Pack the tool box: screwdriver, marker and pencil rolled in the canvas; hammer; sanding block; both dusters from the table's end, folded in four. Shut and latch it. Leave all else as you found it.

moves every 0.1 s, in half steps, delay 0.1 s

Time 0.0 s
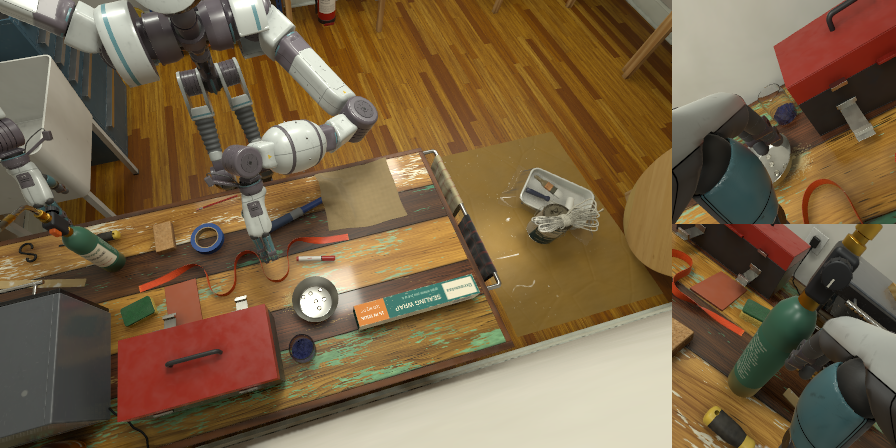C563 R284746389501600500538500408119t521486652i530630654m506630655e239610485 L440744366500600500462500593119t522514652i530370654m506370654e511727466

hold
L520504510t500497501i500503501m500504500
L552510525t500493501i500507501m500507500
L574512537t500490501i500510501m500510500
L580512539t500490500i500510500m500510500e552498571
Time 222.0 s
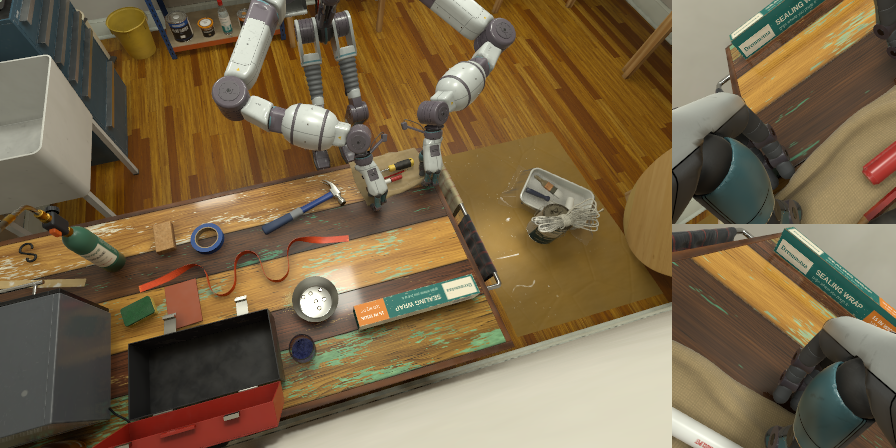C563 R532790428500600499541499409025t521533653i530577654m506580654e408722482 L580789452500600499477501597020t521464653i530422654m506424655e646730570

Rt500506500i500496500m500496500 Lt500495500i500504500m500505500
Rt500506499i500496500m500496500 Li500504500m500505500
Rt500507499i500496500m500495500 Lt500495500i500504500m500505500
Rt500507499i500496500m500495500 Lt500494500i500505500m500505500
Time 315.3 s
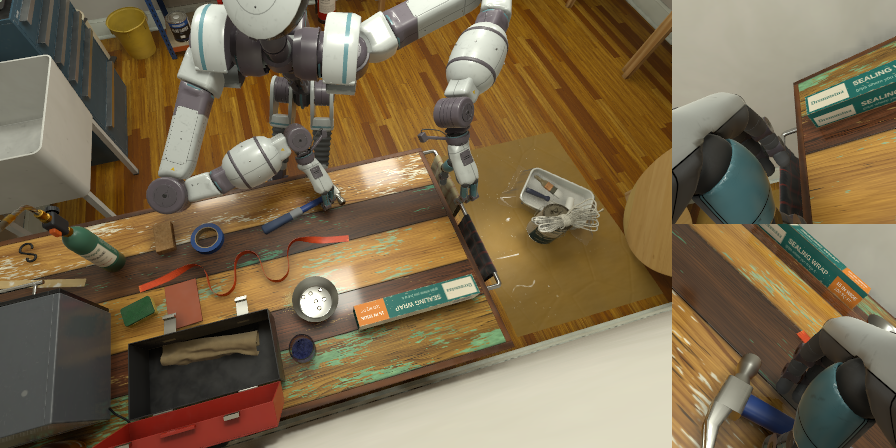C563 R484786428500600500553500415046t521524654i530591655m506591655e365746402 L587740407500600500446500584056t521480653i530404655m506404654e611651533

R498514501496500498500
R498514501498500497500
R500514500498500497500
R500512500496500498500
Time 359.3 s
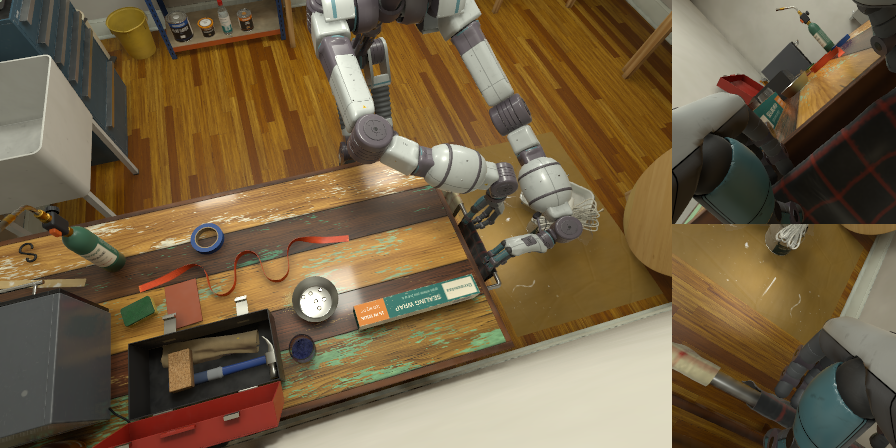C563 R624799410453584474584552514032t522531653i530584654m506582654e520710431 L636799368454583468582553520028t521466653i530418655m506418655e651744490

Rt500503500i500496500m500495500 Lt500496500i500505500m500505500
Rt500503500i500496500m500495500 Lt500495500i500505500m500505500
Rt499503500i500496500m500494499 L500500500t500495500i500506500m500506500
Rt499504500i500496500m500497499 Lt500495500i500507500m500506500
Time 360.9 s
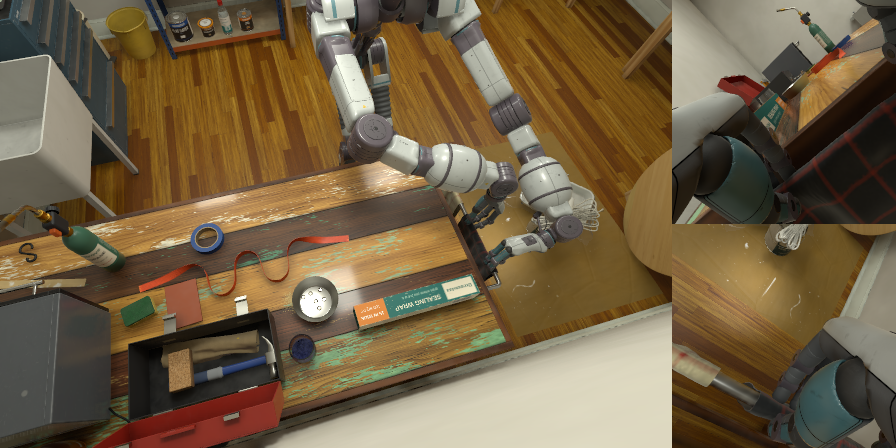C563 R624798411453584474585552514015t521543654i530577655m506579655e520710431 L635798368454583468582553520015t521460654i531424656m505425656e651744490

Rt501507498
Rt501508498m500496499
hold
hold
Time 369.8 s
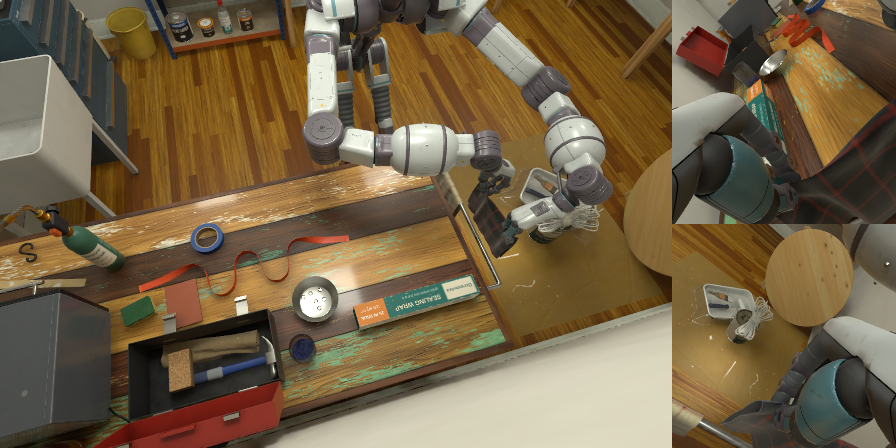C563 R619751418496599490596506527000t521555651i530571654m506569652e485702424 L631752376497599487595507531000t522450652i533434655m506437653e672720496

R449496516503500498500e446500501 L448496515505500496500
R448494515503500498500e440502503 L448494515
R448496515505498496500e445502504 L448494515504502499500
R451496515e446504506 L451496515504502499500
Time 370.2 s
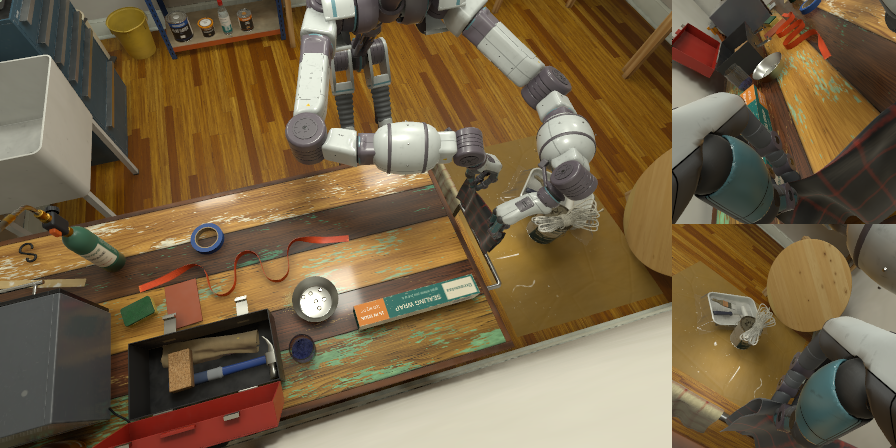C563 R608750422499600492596503528000t521555651i530571654m506569652e472703425 L620751380499599490595504531000t522450652i533434655m506437653e672720496

R451496515503500498500e448506507 L451496515503502498500
R449496516503500498500e446506509 L449496516505500496500
R448496515503498498500e447504510 L448494515
R448496515504498499500e446504511 L450494513504500499500
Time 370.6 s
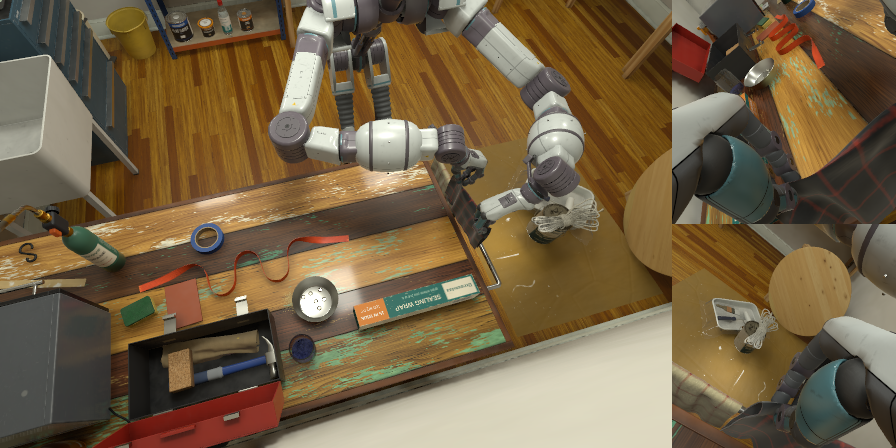C563 R597750425501600493596501528000t521555651i530571654m506569652e460704427 L609750383502600492595501531000t522450652i533434655m506437653e670720494

R449498512504500499500e447506513 L451498512504502499500
R452502509e454504512 L449502509
R452502506e453502514 L449502506
R450502508e455498514 L450502508501500502500
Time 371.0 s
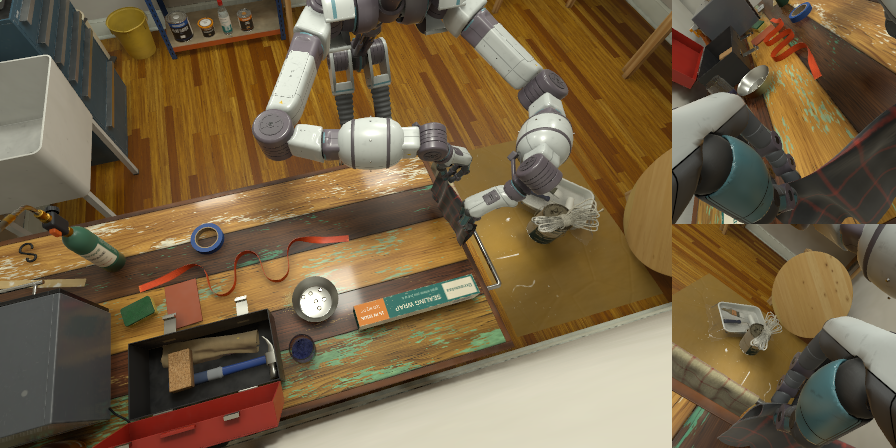C563 R586750428502600495596500528000t521555651i530571654m506569652e449704430 L598750385502600494595500530000t522450652i533434655m506437653e668721492

R449502509503500500500e454496515 L452502509
R449502509 L449502509503502500500
R450502508 L449502509
R450504508501500502500 L450502508
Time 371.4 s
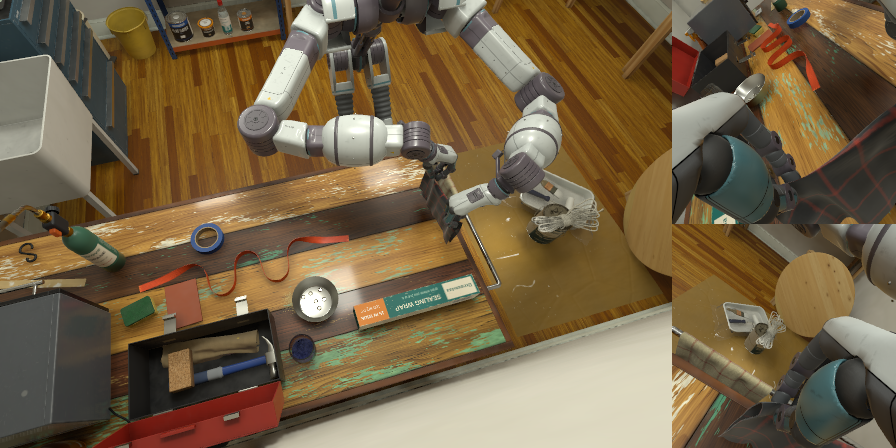C563 R575750430502600496596499528000t521555651i530571654m506569652e438704434 L587750387502600495596500529000t522450652i533434655m506437653e664722489

R450504508 L450502508501500502500
R453502508 L453502508502502503500
R472500506 L471502505
R491500502
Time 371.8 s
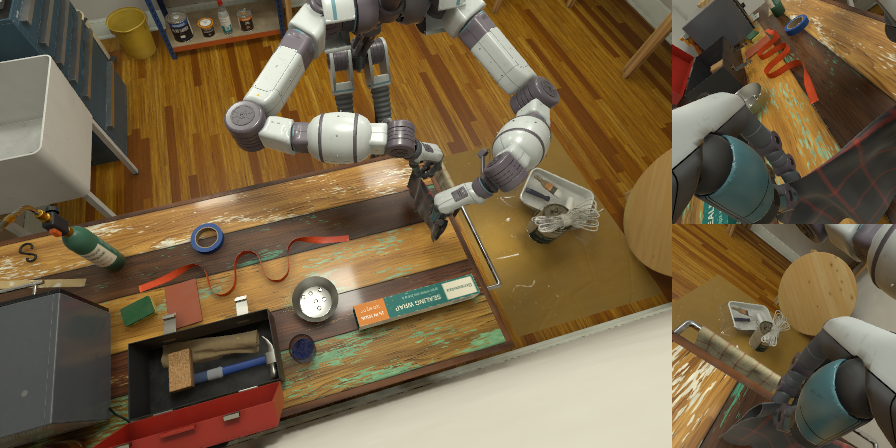C563 R566750431501600496596500528000t521555651i530571654m506569652e430705438 L577751389501600497596500528000t522450652i533434655m506437653e661724487

hold
hold
R500500500
hold
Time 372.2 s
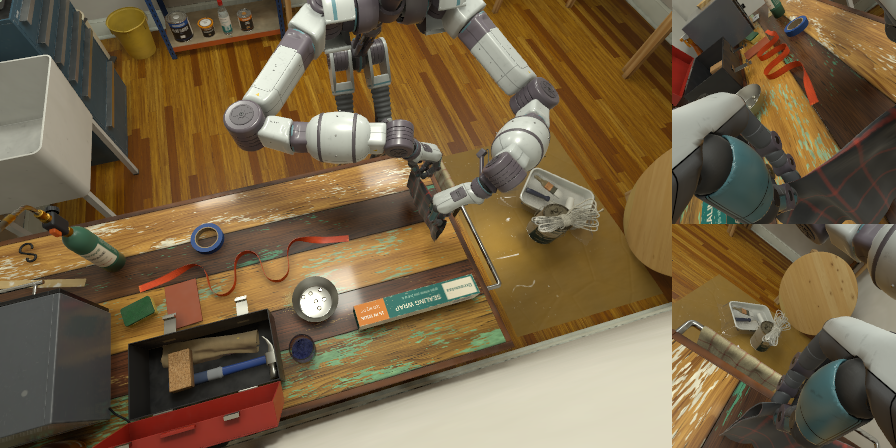C563 R566750431501600496596500528000t521555651i530571654m506569652e430705438 L578751389500600497596501528000t522450652i533434655m506437653e661724487

R497500500
hold
hold
R500500500
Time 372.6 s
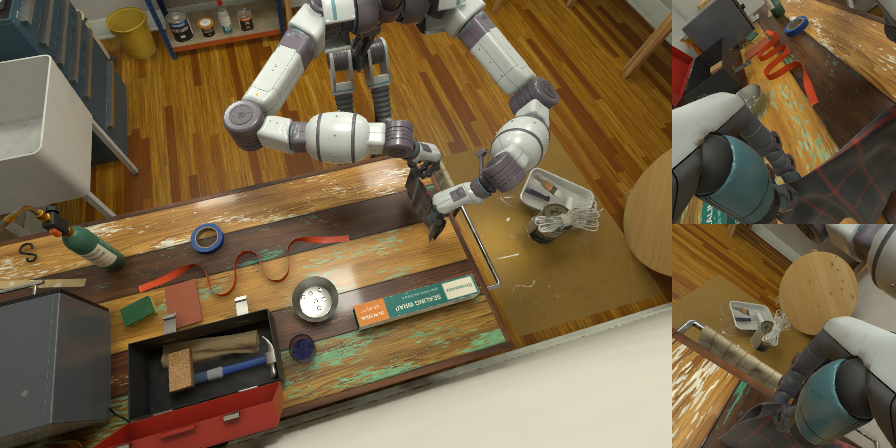C563 R566750431501600496596500528000t521555651i530571654m506569652e430705438 L578751389500600497596501528000t522450652i533434655m506437653e661724487

hold
hold
hold
hold
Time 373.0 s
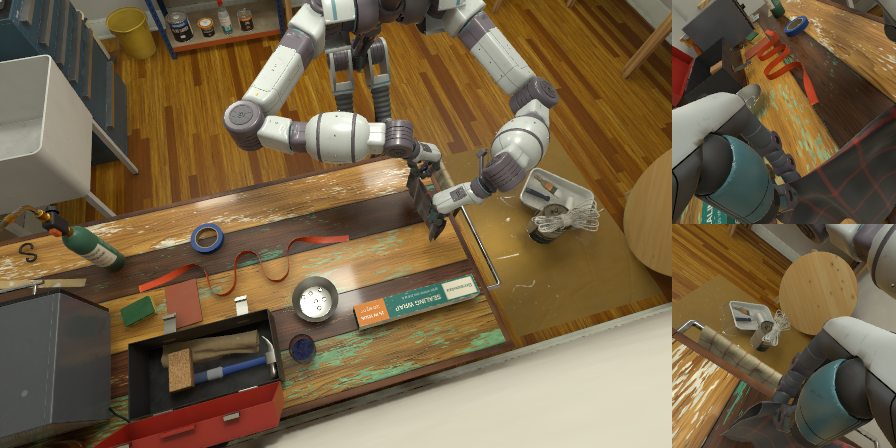C563 R566750431501600496596500528000t521555651i530571654m506569652e430705438 L578751389500600497596500528000t522450652i533434655m506437653e661724487

hold
hold
hold
hold
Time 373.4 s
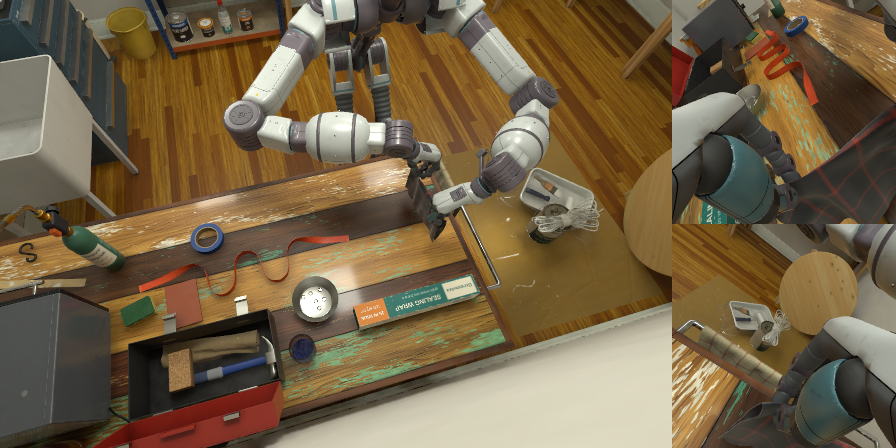C563 R566750431501600496596500528000t521555651i530571654m506569652e430705438 L578751389500600497596500528000t522450652i533434655m506437653e661724487

hold
hold
hold
hold
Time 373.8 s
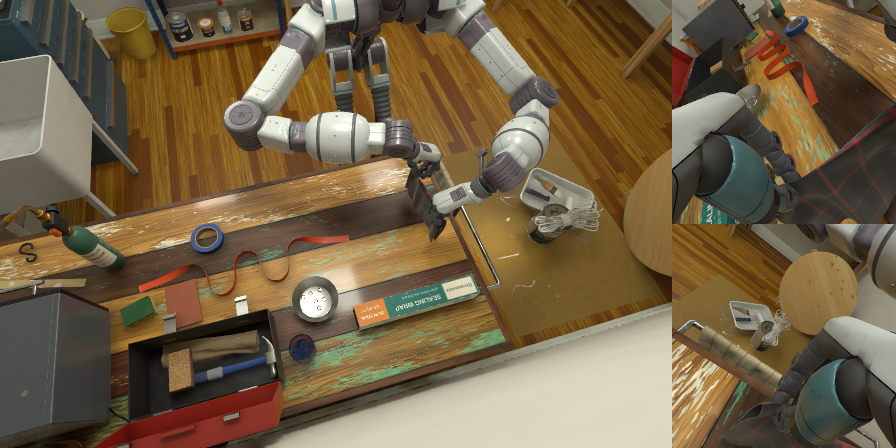C563 R566750431501600496596500528000t521555651i530571654m506569652e430705438 L578751389500600497596500528000t522450652i533434655m506437653e661724487

hold
hold
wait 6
B498500500
B490499500
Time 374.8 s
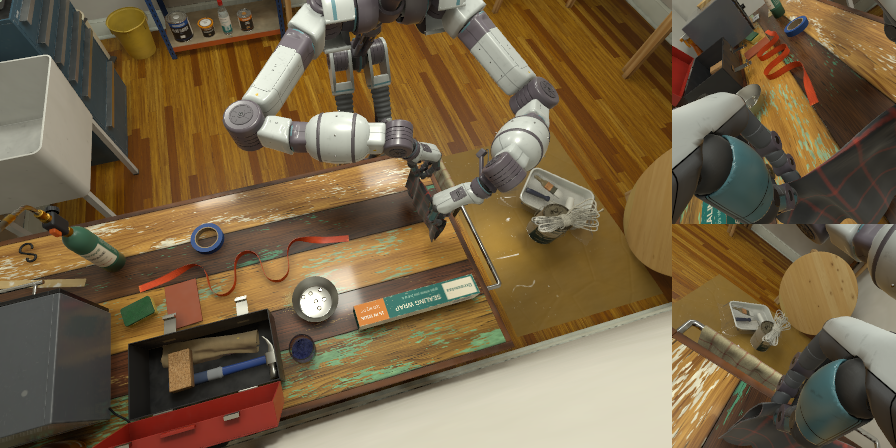C563 R566751431501600496596500528000t521555651i530571654m506569652e430705438 L578751389500600497596500528000t522450652i533434655m506437653e661724487

B477499501
L496496505499500498500 B463498501
B451497501
B443497502
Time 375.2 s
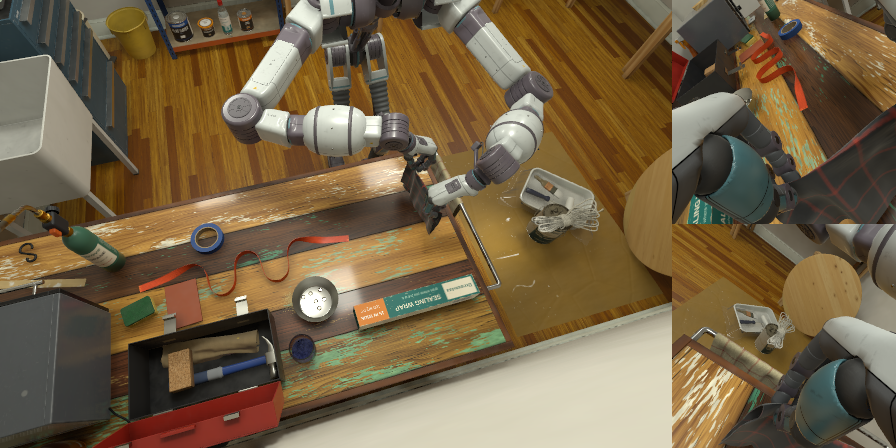C563 R561751445501600497596500529000t521555651i530571654m506569652e425705452 L573751402501600497596500529000t522450652i533434655m506437653e656724501

B439497502
B439497502
B442497502
B448497502
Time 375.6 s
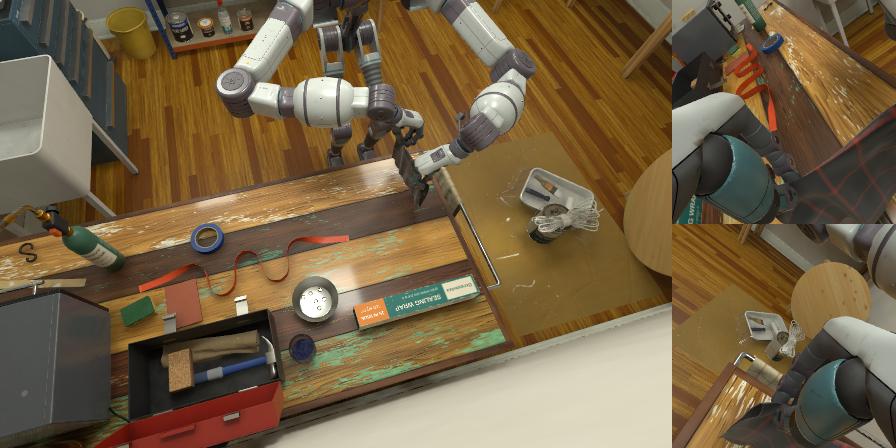C563 R553750471501600496596500529000t521555651i530571654m506569652e417705476 L566751428501600496596500529000t522450652i533434655m506437653e648724527

B456498501
L500502497 B467498501
R501504494503500500500 B480499501
hold
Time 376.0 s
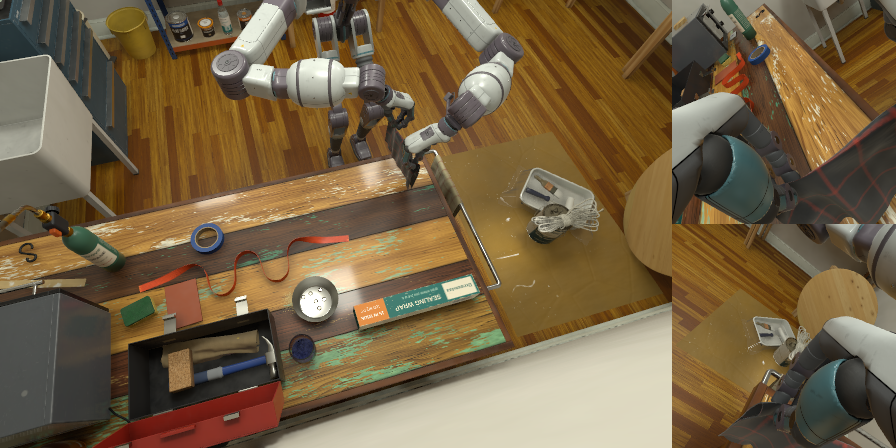C563 R548750486501600496596500530000t521555651i530571654m506569652e412705490 L561750444501600496596500530000t522450652i533434655m506437653e643724542

hold
hold
hold
hold
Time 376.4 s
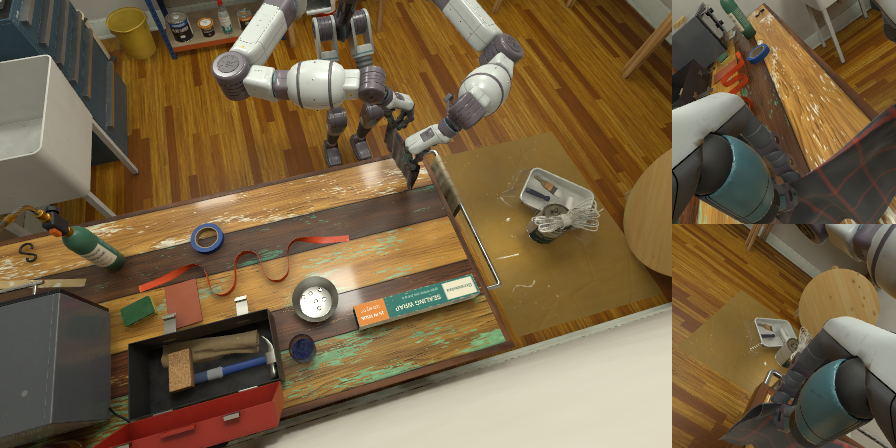C563 R549751484501600497596500530000t521555651i530571654m506569652e413705490 L561751442501600497596500530000t522450652i533434655m506437653e644724541

hold
hold
hold
hold
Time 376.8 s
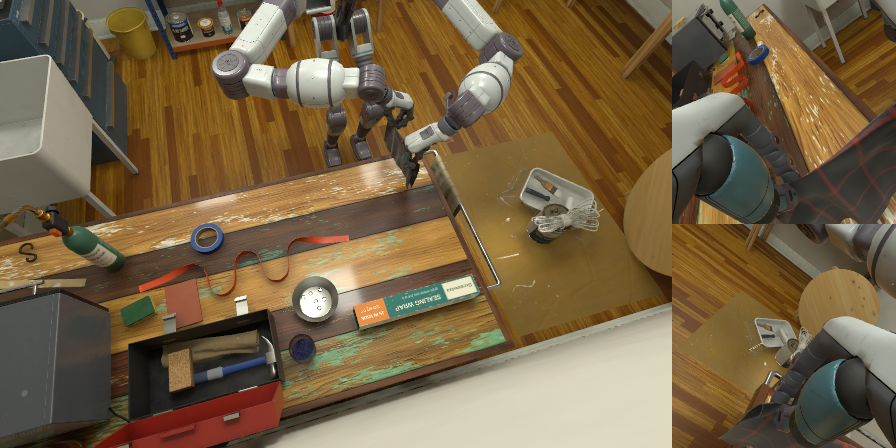C563 R548751485501600497596500530000t521555651i530571654m506569652e413705490 L561751443501600496596500530000t522450652i533434655m506437653e644724541

hold
hold
hold
hold
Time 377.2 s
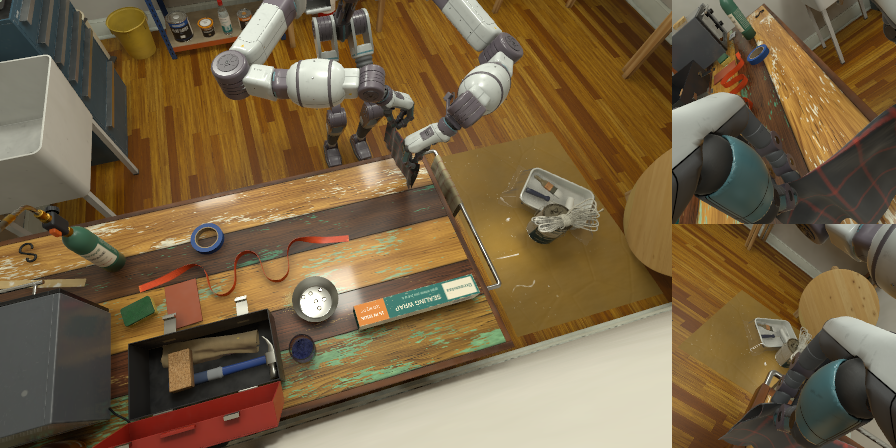C563 R548750485501600497596500530000t521555651i530571654m506569652e413705490 L561751443501600496596500530000t522450652i533434655m506437653e644724541

hold
hold
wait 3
R499514498 L499514498
R498530497 L499528496503500500500
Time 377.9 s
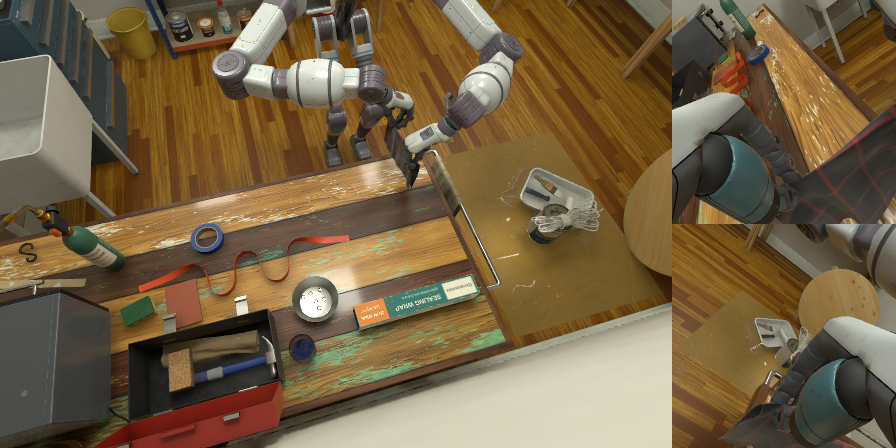C563 R548751485501600497596500530000t521555651i530571654m506569652e412705490 L561752443501600496596500530000t522450652i533434655m506437653e643724541

R496536495503502500500 L498536494
R494534495 L495534494503502500500
R480530493502502496500 L478530491502502496500
R461528489502500493500 L463526488502500493500
